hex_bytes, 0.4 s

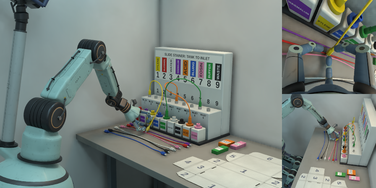R 24 573 1854, 66 69 28, 55 -19 -81, 32, tips 0 -24 132, 20 12 132, -21 12 132. Base. Camera 610, 0 21 98, 100 0 0

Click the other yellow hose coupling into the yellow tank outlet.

81481D8197A2763805C6C800800800800800800800800800800800800
